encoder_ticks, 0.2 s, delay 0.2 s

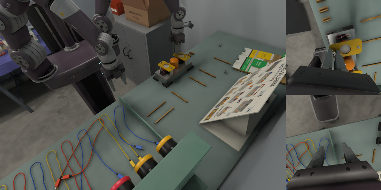R joints -44 15 32 101 0 32 45, 315 59 141, 0 0 -100, 2 100 0, 57. L joints 51 24 31 92 0 32 -165, 308 490 113, 0 0 -100, 91 -42 0, 12. Torso joints 766. Base. Camera 812 -111 618, -56 34 -75, 63 76 -13
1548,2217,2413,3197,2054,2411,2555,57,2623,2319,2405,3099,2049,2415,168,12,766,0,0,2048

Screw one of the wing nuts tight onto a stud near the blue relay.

1548,2217,2413,3197,2054,2411,2555,57,2623,2320,2404,3098,2049,2417,158,37,766,0,0,2048
